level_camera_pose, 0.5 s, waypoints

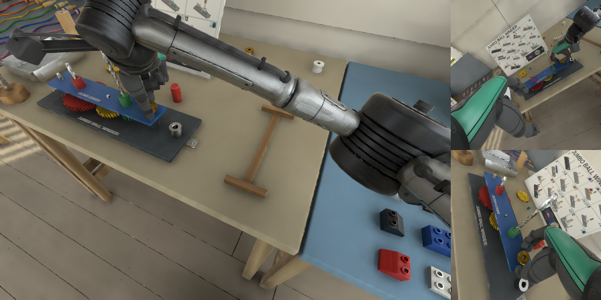R -155 280 331, 1 100 0, -31 0 95, 37, tips 15 20 125, 24 72 125, 6 73 125, -10 40 61, -22 39 56. L -443 51 202, 8 100 -5, -44 0 -90, 70, tips 15 -4 124, 24 -89 125, 6 -89 125, -10 -40 66, -22 -39 59. Base. Head 0 34. Camera 355, 0 79 61, 100 0 0
R461570333501600500469500595037t500500500i500500500m500500500r500500500l500500500 L389513301508600495456500410070t500500500i500500500m500500500r500500500l500500500 B500500500 E500500

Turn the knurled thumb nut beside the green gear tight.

R460570336501600500478500597039t500499500i500501500m500501500r500500503l500500503 Ll501500500
